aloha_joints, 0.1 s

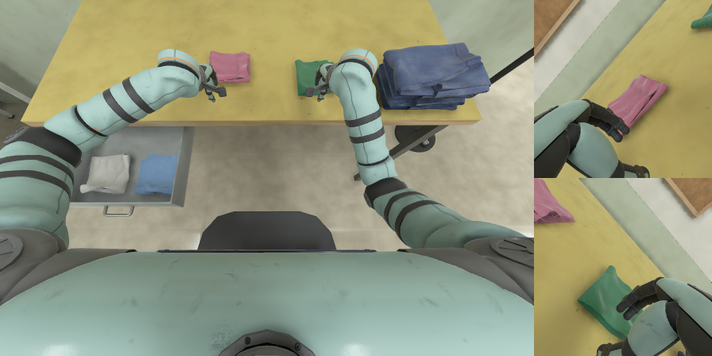R joints 35 16 -13 108 37 -105 58, 564 -166 879, 14 0 -99, 99 0 14, 42, tips 13 12 105, 18 67 105, 4 67 105. L joints 53 49 -49 109 53 -90 90, 564 165 880, 13 0 -99, -99 0 -13, 43, tips 13 -12 105, 18 -67 106, 3 -67 105. Torso joints 227. Base. Head 0 63. Camera 128 -4 1322, 32 0 -95, 0 -100 0
[0.931, 0.862, -0.847, 1.899, 0.926, -1.566, 1.575, 0.53, 0.013, -0.012, 0.105, 0.018, -0.067, 0.106, 0.003, -0.067, 0.105, 0.608, 0.272, -0.218, 1.880, 0.645, -1.827, 1.014, 0.52, 0.013, 0.012, 0.105, 0.018, 0.067, 0.105, 0.004, 0.067, 0.105, 0.227, 0.000, 0.000, 0.000, -0.001, 1.100]

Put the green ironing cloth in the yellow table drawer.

[0.927, 0.868, -0.844, 1.902, 0.926, -1.561, 1.573, 0.53, 0.013, -0.012, 0.104, 0.018, -0.067, 0.106, 0.003, -0.067, 0.105, 0.610, 0.268, -0.221, 1.881, 0.641, -1.833, 1.017, 0.52, 0.012, 0.012, 0.105, 0.018, 0.067, 0.105, 0.004, 0.067, 0.105, 0.227, 0.001, -0.016, 0.000, -0.002, 1.099]
